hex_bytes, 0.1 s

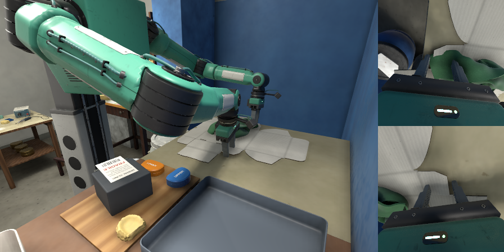R 141 375 700, 11 98 18, -53 21 -82, 50. L 319 375 980, -11 98 -17, -53 -20 -82, 50. Base. Camera 396, -1 37 93, 100 3 0

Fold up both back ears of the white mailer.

7FB7D87E78597FF8008B38008217E67A07FB7FF8C6800800800
